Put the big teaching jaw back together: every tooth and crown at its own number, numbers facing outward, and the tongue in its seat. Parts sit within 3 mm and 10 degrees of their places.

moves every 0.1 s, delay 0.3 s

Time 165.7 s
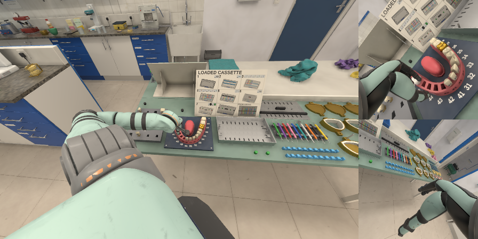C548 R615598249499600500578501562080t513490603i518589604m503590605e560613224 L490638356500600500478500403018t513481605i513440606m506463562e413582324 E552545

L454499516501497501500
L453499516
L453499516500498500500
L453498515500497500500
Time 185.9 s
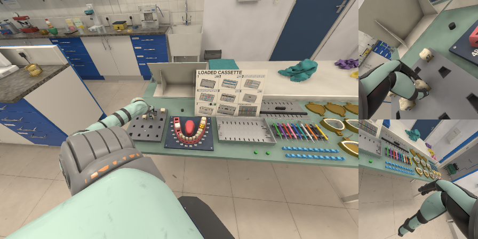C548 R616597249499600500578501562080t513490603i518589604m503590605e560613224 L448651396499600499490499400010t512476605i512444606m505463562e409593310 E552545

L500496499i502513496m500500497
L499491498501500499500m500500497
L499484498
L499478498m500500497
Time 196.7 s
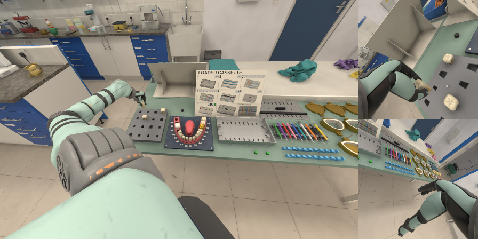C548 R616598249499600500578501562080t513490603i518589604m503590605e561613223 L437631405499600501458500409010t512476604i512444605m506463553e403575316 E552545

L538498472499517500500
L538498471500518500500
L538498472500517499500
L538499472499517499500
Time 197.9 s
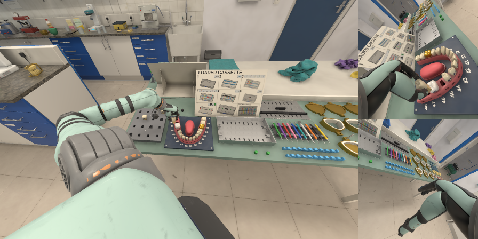C548 R616597249499600500578501562080t513490603i518589604m503590605e560613223 L486632370500600501406500466010t512476604i513444605m506463553e407579319 E552545

L500499498t501495499i500505499
Lm500500501
hold
hold
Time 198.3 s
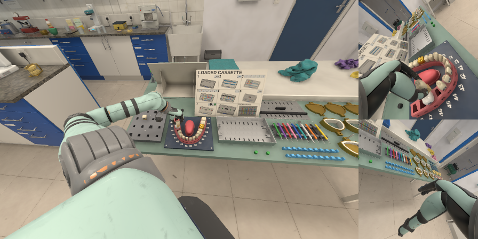C548 R616598249499600500578501562080t513490603i518589604m503590605e560613223 L491635367500600500403500474010t512476604i513444605m506463553e409581320 E552545

L499507499500502500500
L499516499500503501500
L499518499
L499518498
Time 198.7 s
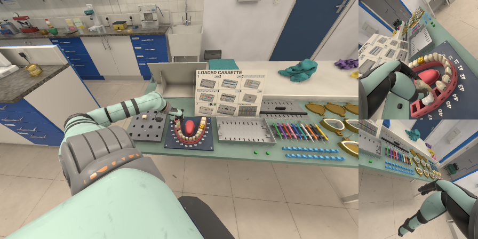C548 R616598249499600500578501562080t513490603i518589604m503590605e560613223 L491635367501600500403501474011t513477604i512444605m506463554e409582320 E552545

L500516498
L500513499
L500510499
L500507499
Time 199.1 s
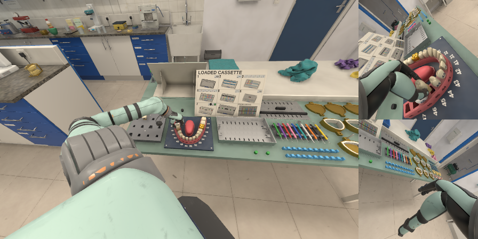C548 R616597249499600500578501562080t513490603i518589604m503590605e560613223 L490643366500600500403500477011t513477604i512444605m506463554e411586319 E552545

L500504499
L500502499
hold
hold
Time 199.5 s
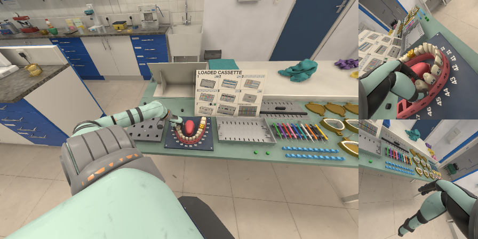C548 R616598249499600500578501562080t513490603i518589604m503590605e560613223 L490649367500600500403500477011t513477604i512444605m506463554e413590318 E552545

hold
Lt500497499i501503499
Lt500499500i500501500
Lt500501500i500499500
Lt500502500i500498500
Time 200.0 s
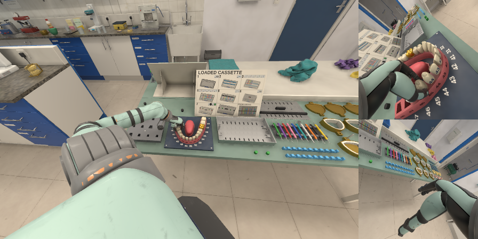C548 R616598249499600500578501562080t513490603i518589604m503590605e560613223 L490650367500600500403500477011t513477604i512444605m506463554e413590318 E552545

Lt500502500i500498500
Lt500503500i500497500
Lt500505500i500496500m500501503
Lm500501506
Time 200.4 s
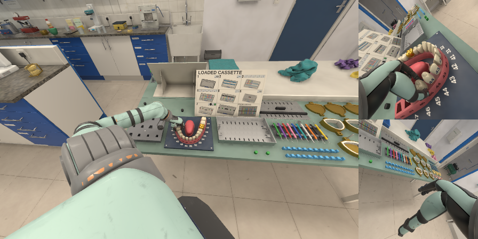C548 R616597249499600500578501562080t513490603i518589604m503590605e560613223 L490650367500600500403500477014t513479604i513442605m506462554e413590318 E552545

Lm500501506
Lm500500505
L499495499
L500489499m500500502
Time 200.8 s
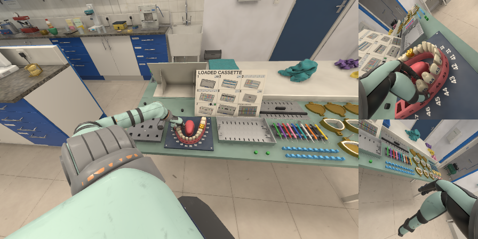C548 R616597249499600500578501562080t513490603i518589604m503590605e560613223 L490650367500600500403500477020t513483604i513438605m506464558e413590318 E552545

L500483499
L500477499e495490503
L498476502500497500500t500504500i500496500
L494481508500491500500
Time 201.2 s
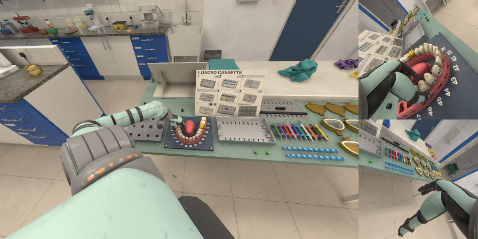C548 R616597249499600500578501562080t513490603i518589604m503590605e560613223 L490647367500600500403500477021t513484604i513438605m506464562e412589318 E552545

L490487514500486500500
L487492520500483500500
L485495523500482500500
L485497524500481500500
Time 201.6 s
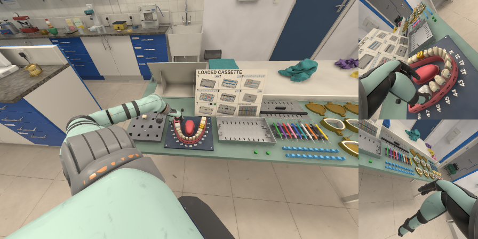C548 R616597249499600500578501562080t513490603i518589604m503590605e560613224 L488638369500600500405500468025t513487604i513434605m506464562e410584319 E552545

L485498524501481500500
L485498524501481500500
L484498524501481500500e504506500
L484498524501481500500e506507501
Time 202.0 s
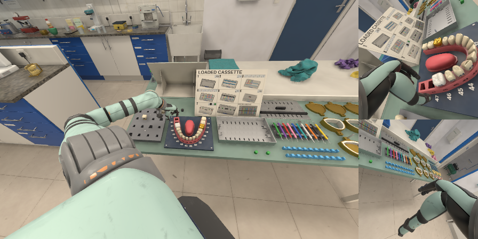C548 R616597249499600500578501562080t513490603i518589604m503590605e560613224 L482637380500600499418499442026t513488604i513434605m506464562e409582319 E552545

L485498523501481500500e507506503
L485498523501481501500e507505505
L485499524501481501500e509506506
L485499525501482500500
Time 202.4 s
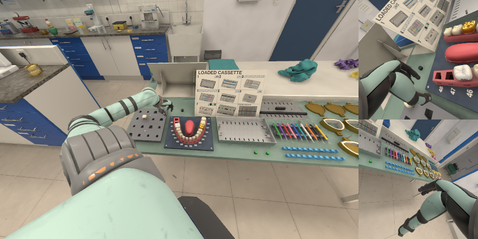C548 R616598249499600500578501562080t513490603i518589604m503590605e560614223 L475638392500600499438500421026t513488604i513434605m506464562e411584320 E552545

L485500524501481500500
L485502523500481501500
L487505520500483501500
L491510514501485500500
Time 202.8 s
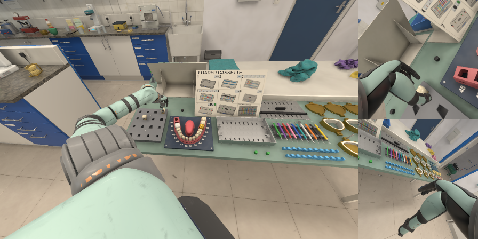C548 R616598249499600500578501562080t513490603i518589604m503590605e560613223 L468638403501600500463500407026t513488604i513434605m506464562e414586322 E552545

L495515508501489500500
L498518502501495501500
L499518499
L500515498
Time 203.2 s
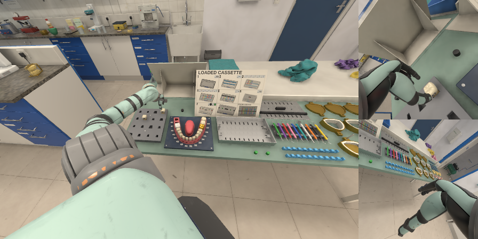C548 R616598248499600500578501562080t513490603i518589604m503590605e560613223 L464641411501600499485499401026t513488604i513434605m506464562e420589325 E552545

L500511498
L500506499
L500502499
hold
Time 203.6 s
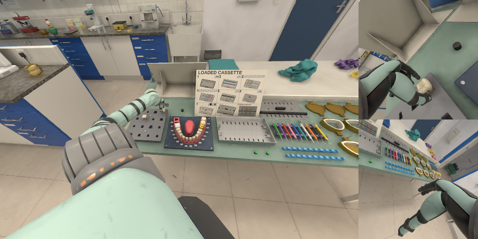C548 R616598248499600500578501562080t513490603i518589604m503590605e560613223 L463650412500600500490500401026t513488604i513434605m506464562e423594325 E552545

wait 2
Lt500494500i500505500
hold
Li500505500
Lt500496500i500505500
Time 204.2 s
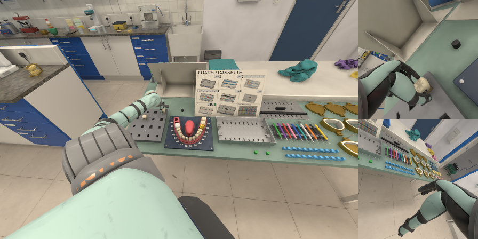C548 R616598248499600500578501562080t513490603i518589604m503590605e560613223 L463651412500600500490500401026t513488604i513434605m506464562e424595325 E552545

Lt500496500i500505500
Li500505500
Lt500501500i500501500
Lt500496499i501505499
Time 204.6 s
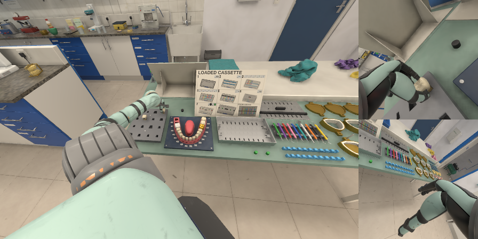C548 R616598248499600500578501562080t513490603i518589604m503590605e560613223 L463651412500600500490500401017t513481604i513440605m506464562e424595325 E552545

Lt501490498i502510498m500500498
Lt501486497i502513497m500500497
L500495498
L501490498t501486496i501513496m500500497
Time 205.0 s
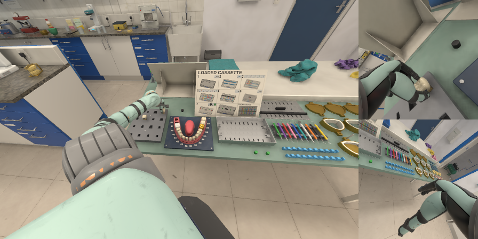C548 R616598248499600500578501562080t513490603i518589604m503590605e560613223 L463651412500600500490500401015t513481604i513442605m506464562e424594325 E552545

L500484498m500500497
L500478498500500499500
L500476499500503499500t501486497m500500497
L501479498500508500500
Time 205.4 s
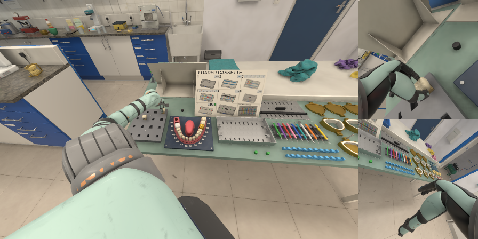C548 R616598248499600500578501562080t513490603i518589604m503590605e560613223 L463650412500600500490500401014t513480604i513443605m506464559e423594325 E552545

L501481497500512500500
L503480495500516500500m500499498
L506480492500517500500
L508482489500517500500
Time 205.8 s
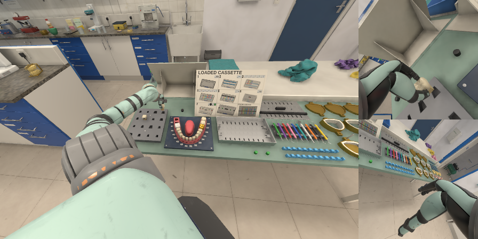C548 R616598248499600500578501562080t513490603i518589604m503590605e560613223 L464640411500600500482500402014t513479604i512443605m506464555e420589326 E552545

L510485487500517500500
L511489485500517500500
L512494483499518499500
L513496483499518499500
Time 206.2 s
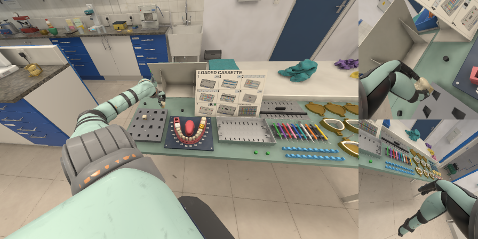C548 R616598248499600500578501562080t513490603i518589604m503590605e560613223 L467633408500600501457500410014t513479604i512443605m506463553e416583326 E552545

L513497483500517500500
L514497483500517500500
L514498483500517500500
L513498482500517500500
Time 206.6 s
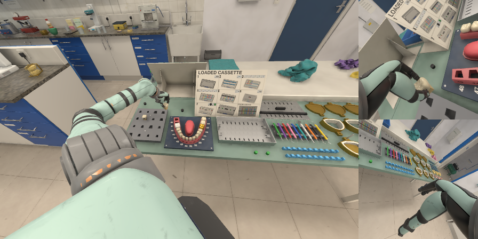C548 R616598248499600500578501562080t513490603i518589604m503590605e560613223 L472631401500600500434500425014t513479604i512443605m506463553e414581325 E552545

L513498482499517500500
L513498483499517499500
L513499483500518499500
L513500483500518500500
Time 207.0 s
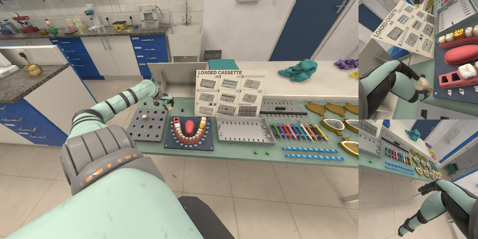C548 R616598248499600500578501562080t513490603i518589604m503590605e560613223 L477631395500600501419500442014t513479604i512443605m506463553e413581325 E552545

L513501483500517500500
L513503483500517500500
L510505486499515500500
L506506492499511500500
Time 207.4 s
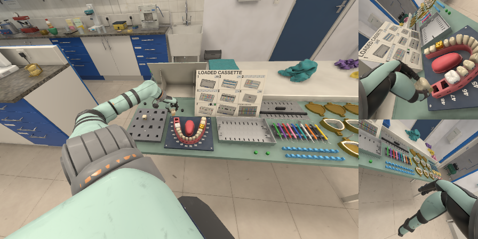C548 R616598249499600500578501562080t513490603i518589604m503590605e560613223 L483631387500600500406500466014t513479604i512443605m506463553e415583325 E552545

L503504496500506500500
hold
hold
hold
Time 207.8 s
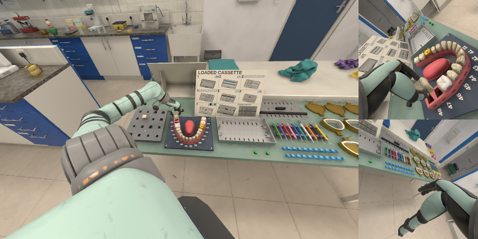C548 R616598249499600500578501562080t513490603i518589604m503590605e560613223 L488634382500600500401500489014t513479604i512443605m506463553e418585327 E552545

hold
L499508499
L499517499
L500519499e507516495
L500519499
L500516499
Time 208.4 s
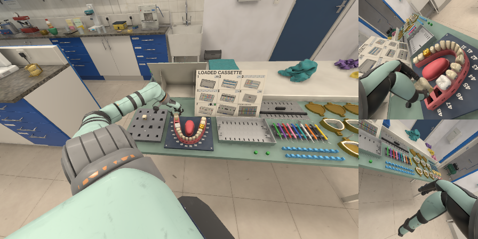C548 R616598249499600500578501562080t513490603i518589604m503590605e560613223 L488636382500600500401500489014t513479604i512443605m506463553e419586326 E552545

L499512498
L500509498
L500507498
L500504499
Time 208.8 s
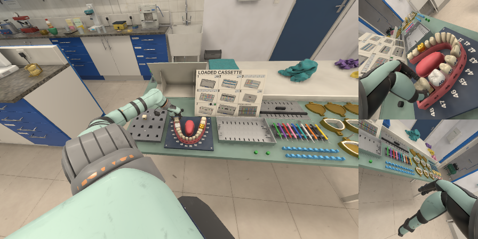C548 R616597248499600500578501562080t513490603i518589604m503590605e560613223 L488645382500600500401500489014t513479604i512443605m506463553e421592325 E552545

L500502499
hold
hold
Lt501490498i502510498
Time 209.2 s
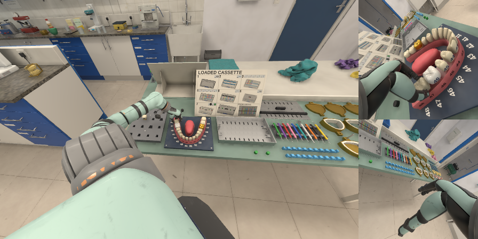C548 R616597248499600500578501562080t513490603i518589604m503590605e560613223 L488649382500600500401500489014t513479604i512443605m506463553e423594324 E552545

Lt500496499i501503499
Lt500501500i500499500
Lt500501500
Lt500502500i499499500
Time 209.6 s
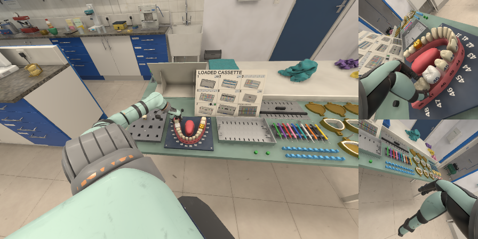C548 R616597248499600500578501562080t513490603i518589604m503590605e560613224 L488650382500600500401500489014t513479604i512443605m506463553e423595324 E552545

Lt500502500i500498500
Lt500506500i500494500m500500501
Li500494500m500501505
Lt500504500i500496500m500500505
Lm500500505
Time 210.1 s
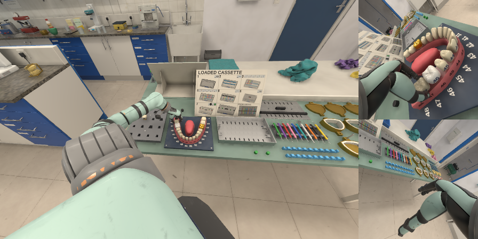C548 R616597248499600500578501562080t513490603i518589604m503590605e560613223 L488650382500600500401500489018t513482604i512440605m506463553e423595324 E552545

Lm499500505
L500492499
L500485499
L499479498m500500501
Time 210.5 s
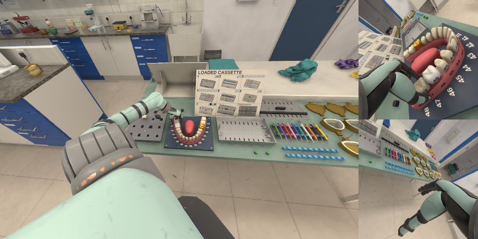C548 R616597248499600500578501562080t513490603i518589604m503590605e560613223 L488650382500600500401500489025t512487605i512435605m506463558e423595324 E552545

L498475499500499500500
L493479501500494500500
L487485503500488500500
L480490504500484500500
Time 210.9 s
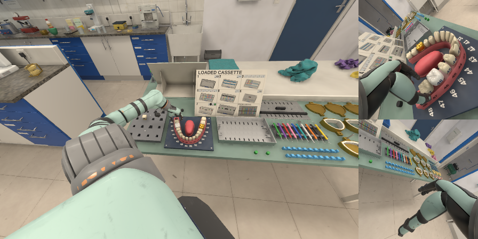C548 R616597248499600500578501562080t513490603i518589604m503590605e560613223 L488646382500600500401500489025t512487605i512435605m505464562e421592325 E552545

L475494505500482500500
L473496506500482500500
L472497507500482500500
L473498507500481500500
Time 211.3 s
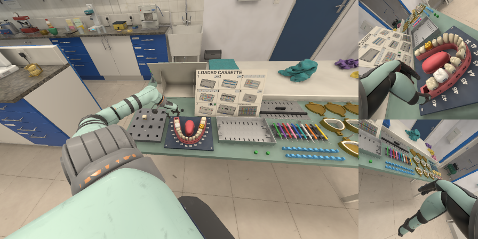C548 R616597248499600500578501562080t513490603i518589604m503590605e560613223 L482638384500600500404500473025t512487605i512435605m505464562e415587323 E552545

L473498506501481500500
L473498506501482500500e491500488
L473499506500482501500e493501489
L473499506500481501500e493499490
